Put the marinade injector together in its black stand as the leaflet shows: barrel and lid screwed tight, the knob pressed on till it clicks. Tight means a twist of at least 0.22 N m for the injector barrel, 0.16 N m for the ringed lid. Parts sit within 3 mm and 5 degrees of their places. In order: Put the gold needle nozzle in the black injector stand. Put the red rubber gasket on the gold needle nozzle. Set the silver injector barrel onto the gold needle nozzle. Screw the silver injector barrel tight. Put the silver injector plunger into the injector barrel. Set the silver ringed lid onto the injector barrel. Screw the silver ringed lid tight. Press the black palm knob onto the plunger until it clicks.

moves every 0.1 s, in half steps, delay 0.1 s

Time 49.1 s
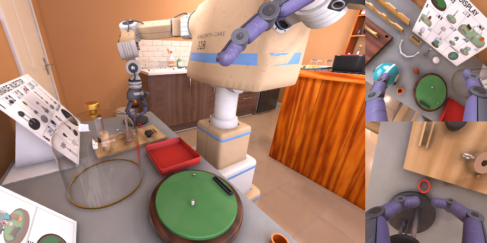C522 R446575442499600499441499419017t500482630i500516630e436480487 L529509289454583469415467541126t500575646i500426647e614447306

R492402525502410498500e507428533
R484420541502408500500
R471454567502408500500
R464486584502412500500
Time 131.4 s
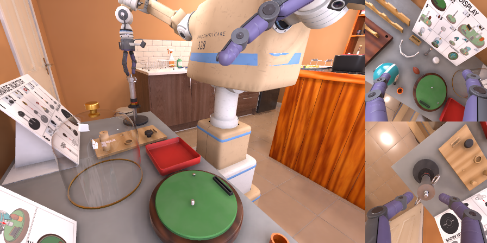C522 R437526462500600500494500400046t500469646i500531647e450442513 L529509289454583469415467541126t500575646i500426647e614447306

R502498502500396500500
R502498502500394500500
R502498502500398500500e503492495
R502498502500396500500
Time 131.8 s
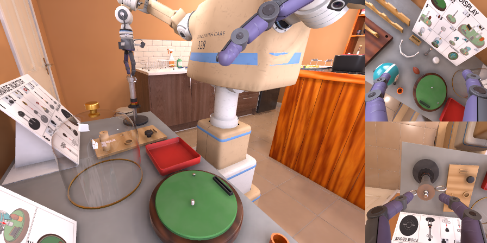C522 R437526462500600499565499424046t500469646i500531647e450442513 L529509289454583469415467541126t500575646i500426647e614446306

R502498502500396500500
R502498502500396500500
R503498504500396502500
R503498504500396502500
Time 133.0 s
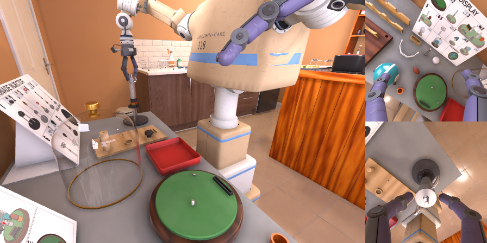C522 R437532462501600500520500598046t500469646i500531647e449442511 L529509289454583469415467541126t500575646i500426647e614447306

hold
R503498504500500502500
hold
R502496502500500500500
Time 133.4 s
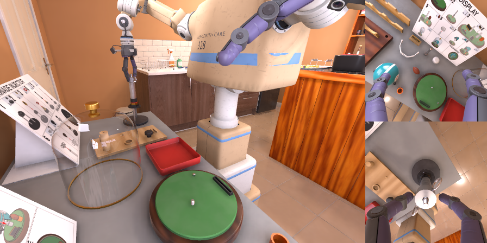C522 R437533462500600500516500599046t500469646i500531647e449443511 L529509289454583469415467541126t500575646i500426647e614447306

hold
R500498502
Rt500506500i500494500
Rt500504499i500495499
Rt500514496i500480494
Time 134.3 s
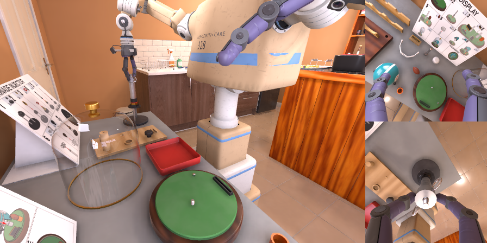C522 R437533462500600500516500599034t500474646i500524646e449443511 L529509289454583469415467541126t500575646i500426647e614447306

Rt500531485i500458476
Rt500529486i500459477
Rt500530486i500458476
R502496502500508500500
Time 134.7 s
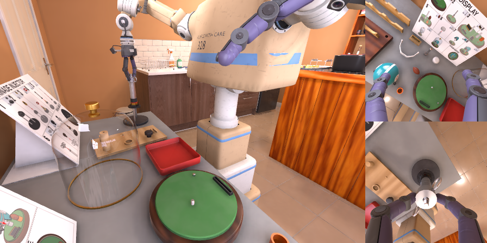C522 R437533462500600500517500599029t500477645i500522645e449443511 L529509289454583469415467541126t500575646i500426647e614447306

R502498500500544500500
R502498500500580500500
R502500502500600500500
R502500502500602500500e498504500
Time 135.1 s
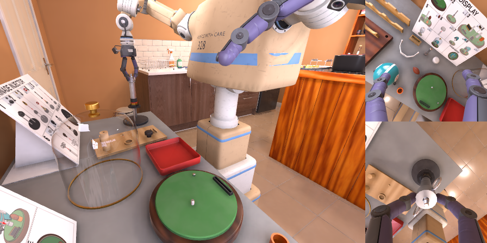C522 R437533462500600500545499589029t500477645i500522645e449443511 L529509289454583469415467541126t500575646i500426647e614447306

R502500502500604500500
R502500502500606500500
R502500502500608500500e498504500
R502500502500604500500
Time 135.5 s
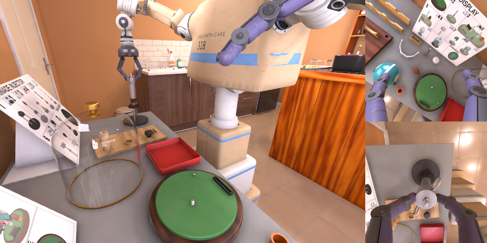C522 R437533462501600500597499525029t500477645i500522645e449445512 L529509289454583469415467541126t500575646i500426647e614447306

R502500502500606500500
R502500502500606500500
R502500502500602500500e498500498
R500500502500602500500
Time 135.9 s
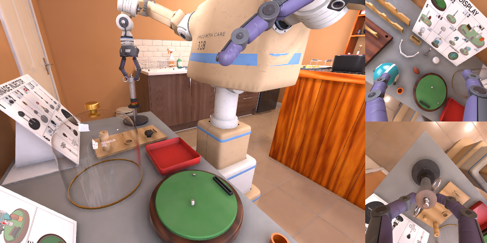C522 R437533462500600500591500459029t500477645i500522645e448446512 L529509289454583469415467541126t500575646i500426647e614447306

R500500502500600500500
R502500502500604500500
R502500502500604500500e500500498
R500500502500606500500
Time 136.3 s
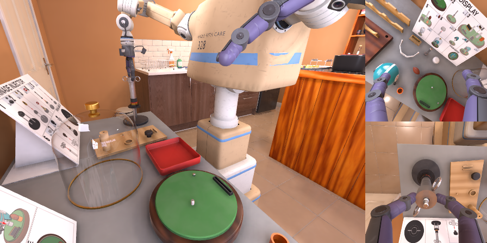C522 R437533462500600500539500408029t500477645i500522645e448447512 L529509289454583469415467541126t500575646i500426647e614447306

R500498502500606500500
R500500502500606500500
R500500502500604500500e498502498
R502498502500602500500
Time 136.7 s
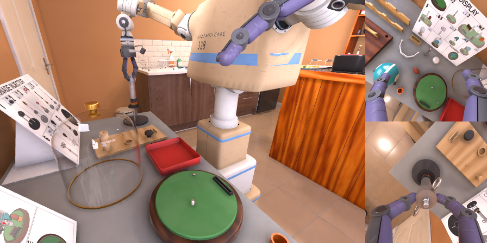C522 R437533462500600500463500407029t500477645i500522645e447447512 L529509289454583469415467541126t500575646i500426647e614447306

R502500502500604500500
R500500502500598500500
R500500502500562500500e500496498
hold
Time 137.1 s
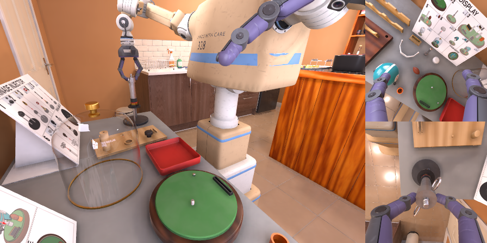C522 R437533462500600500410500457029t500477645i500522645e447448512 L529509289454583469415467541126t500575646i500426647e614447306

R503500504500504500500
hold
hold
R500498502t500522491i500466484
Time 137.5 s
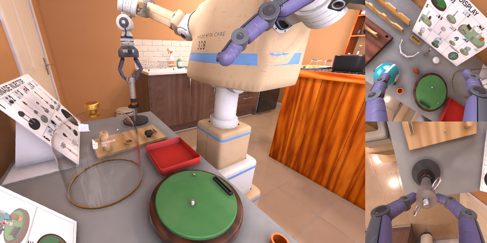C522 R437533462500600500406500467029t500477645i500522645e447447512 L529509289454583469415467541126t500575646i500426647e614447306

R500496502500498500500t500508498i500488497
R500494502500492500500t500499500i500501500
R502490502500482500500t500497500i500503500
R502472502500450500500t500496500i500504500
R502456502500418500500e514470502
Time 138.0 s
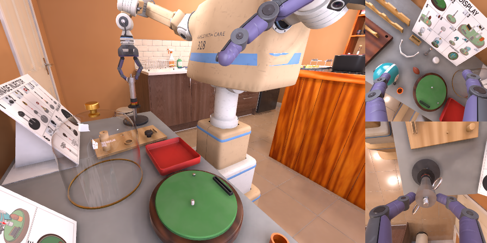C522 R437532462500600500410500457036t500473645i500525646e448447512 L529509289454583469415467541126t500575646i500426647e614447306

R502466502500398500500e516466500
R502484502500390500500t500498500i500503500e510478497
R502496502500386500500e503492495
R500498502500386500500t500498501i500503501
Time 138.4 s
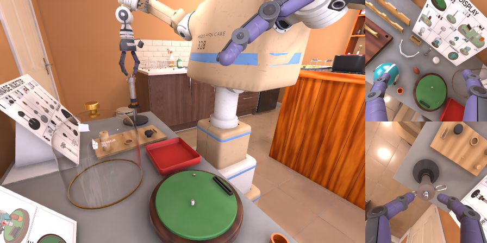C522 R437526462500600500462500407041t500471645i500528646e450442512 L529509289454583469415467541126t500575646i500426647e614447306

R502498502500384500500
R502498502500388500500e501494496
R502498502500386500500t500499500
R502498502500386500500
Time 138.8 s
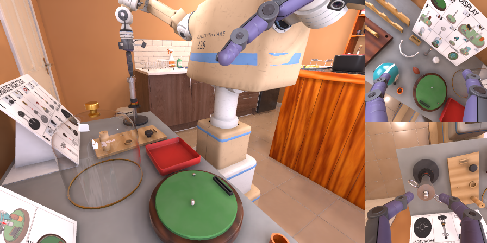C522 R437526462500600499544499410045t500469646i500531647e451441512 L529509289454583469415467541126t500575646i500426647e614447306

R502498502500388500500
R502498502500388500500
R502498502500388500500
R503498504500388502500
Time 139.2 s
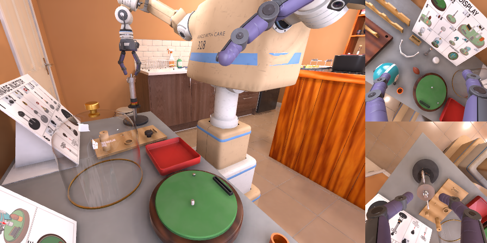C522 R437526462501600500596499472046t500468646i500531647e451441512 L529509289454583469415467541126t500575646i500426647e614447306

R501498504500388502500e503492495
R500498502500386500500
R500498502500388500500
R502498502500388500500e501494496
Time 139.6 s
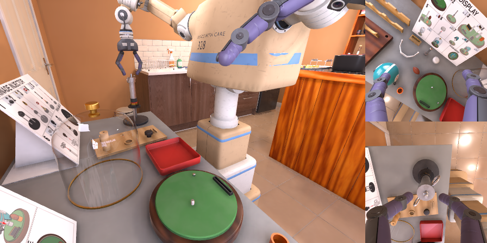C522 R437526462501600500586499552046t500468646i500531647e451440512 L529509289454583469415467541126t500575646i500426647e614447306

R502498502500386500500
R502496502500386500500
R500498502500386500500e504492497
R500498502498386500500
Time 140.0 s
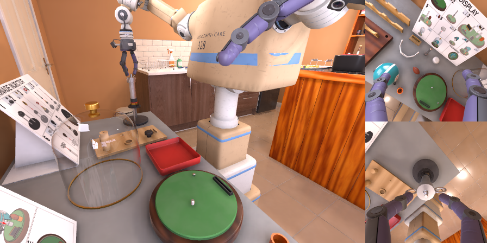C522 R437526462500600501510499600046t500468646i500531647e452439511 L529509289454583469415467541126t500575646i500426647e614447306

R500498502498386500500
R502500502500388500500
R500510502500390500500
R500522502500394500500e484524500
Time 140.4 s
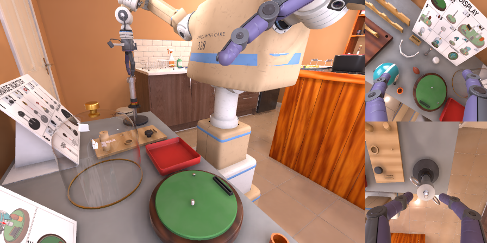C522 R437527462500600500441500581046t500468646i500531647e452438511 L529509289454583469415467541126t500575646i500426647e614447306

R500528502500396500500
R502526502498402500500
R502514502498440500500
R502504502500476500500
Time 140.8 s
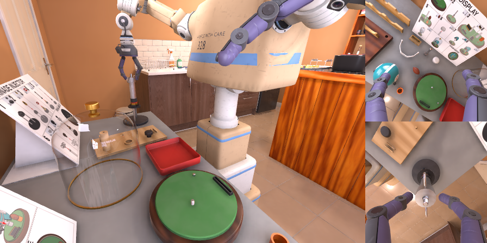C522 R437533462500600500402500522046t500468646i500531647e449443511 L529509289454583469415467541126t500575646i500426647e614447306

hold
hold
Rt500506500i500494500
Rt500503499i500495499
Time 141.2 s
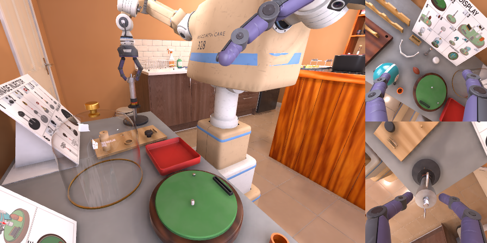C522 R437533462500600501402500518046t500468646i500531647e449443511 L529509289454583469415467541126t500575646i500426647e614447306

Rt500513496i500480494
Rt500504500i500495500
Rt500503500i500495499
Rt500515496i500477492
Rt500527489i500462481
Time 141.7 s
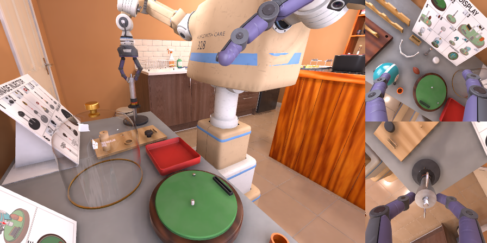C522 R437533462500600500402500518034t500474646i500524646e449443511 L529509289454583469415467541126t500575646i500426647e614447306

Rt500530486i500458476
Rt500531486i500457476
Rt500528488i500460479
R502498502500510500500t500522492i500467486
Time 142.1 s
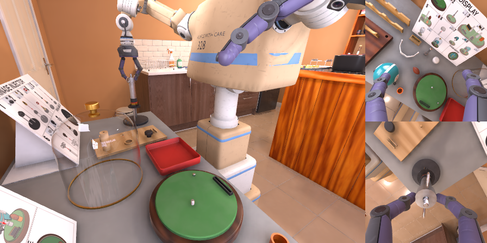C522 R437533462500600500402500518031t500476645i500523646e449443511 L529509289454583469415467541126t500575646i500426647e614447306

R502498502500548500500t500516495i500476491
R502500502500588500500t500513496i500479493
R502500502500606502500t500515495i500476491e498502500
R500500502500612502500t500519494i500472489
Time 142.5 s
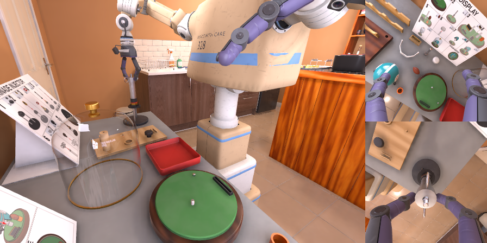C522 R437533462500600500418500558032t500475645i500523646e449444511 L529509289454583469415467541126t500575646i500426647e614447306

R500500502500610500500t500522492i500468486
R503500504500612500500t500525490i500464483e498504500
R503500504500614500500t500528488i500460480
R502500502500614500500t500531486i500457476
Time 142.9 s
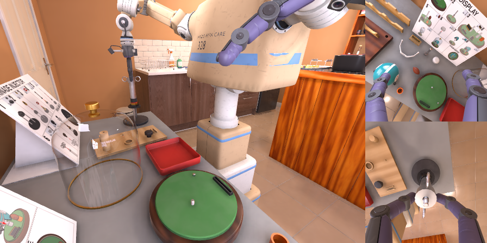C522 R437533462500600501486499599031t500475645i500523646e448445511 L529509289454583469415467541126t500575646i500426647e614447306

R502500502500610500500e498504500
R502500502500612500500
R502500502500612500500
R500500502500612500500e498502498
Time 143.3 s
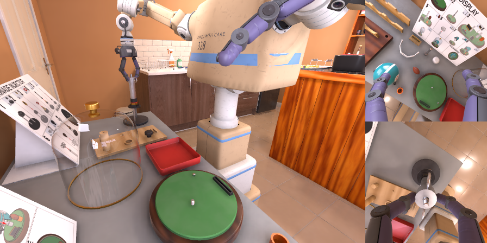C522 R437533462501600500563500578030t500476645i500523646e448446512 L529509289454583469415467541126t500575646i500426647e614447306

R502500502500614500500
R502500502500612500500
R503500504500612500500
R502500502500610500500e498502498
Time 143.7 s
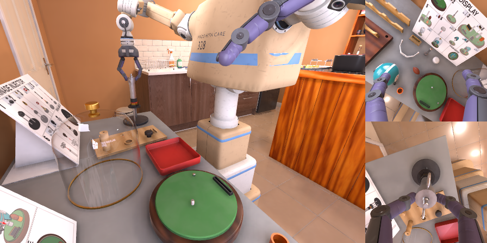C522 R437533462500600499600500506030t500476645i500523646e448447512 L529509289454583469415467541126t500575646i500426647e614447306

R502500502500612500500
R500500502500614500500
R500500502500612498500e498504498
R500500502500612498500
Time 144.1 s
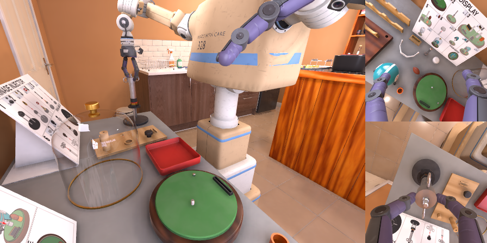C522 R437533462500600500572500431030t500476645i500523646e447448512 L529509289454583469415467541126t500575646i500426647e614447306

R502500502500610500500
R502500502500612500500e498502498
R502500502500614500500
R500500502500614500500
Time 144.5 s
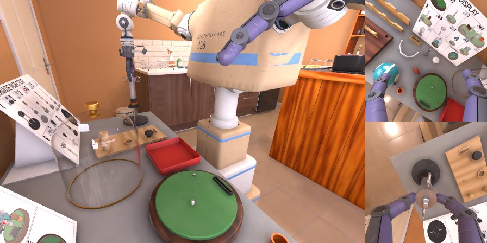C522 R437533462500600500489500401030t500476645i500523646e447448512 L529509289454583469415467541126t500575646i500426647e614447306

R500500502500612500500
R501500504500612500500e500500500
R502500502498612500500
R502500502500606500500
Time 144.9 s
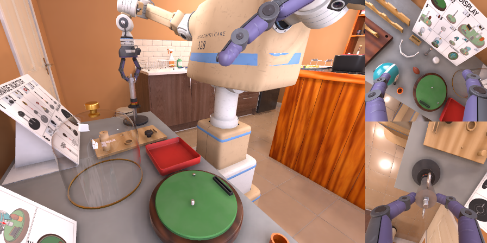C522 R437533462500600500427500432030t500476645i500523646e447449512 L529509289454583469415467541126t500575646i500426647e614447306

R502500502500570500500
hold
hold
hold
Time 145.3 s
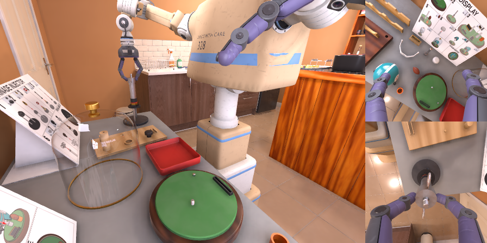C522 R437533462500600500406500467030t500476645i500523646e447450512 L529509289454583469415467541126t500575646i500426647e614447306

R500498502t500516494i500476491
R500496502t500499500i500499500
R502496502500494500500t500498500i500502500e502490498
R502492502500482500500t500497500i500504500e506482497
R502484502500452500500t500495500i500506500e508480497
R502476502500420500500t500495500e510478499
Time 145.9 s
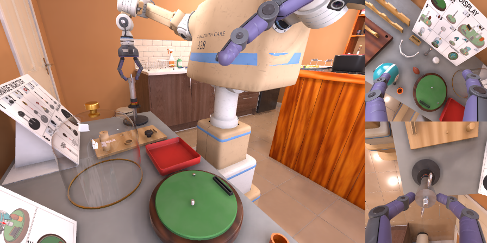C522 R437533462500600500409500458038t500472645i500526646e447448512 L529509289454583469415467541126t500575646i500426647e614447306

R502470502500406500500t500497500e510478501
R502470502500404500500t500499501e508482501
R500480502500402500500e506488499
R502492502500400500500
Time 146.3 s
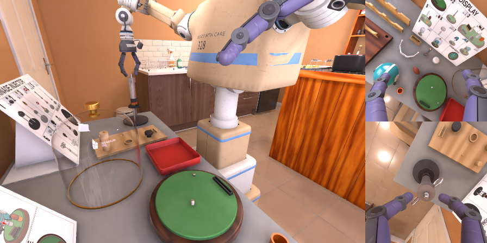C522 R437527462500600500456500410046t500468646i500530646e449444513 L529509289454583469415467541126t500575646i500426647e614447306

R502498502500398500500
R502498502500400500500
R500498502500400500500e501494496
R502498502500396500500
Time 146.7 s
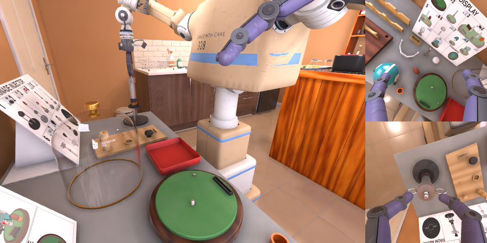C522 R437527462500600499529499404046t500468646i500530646e450443513 L529509289454583469415467541126t500575646i500426647e614447306

R502498502500400500500
R502498502500398500500
R502498502500398500500e501492496
R502498502500398502500
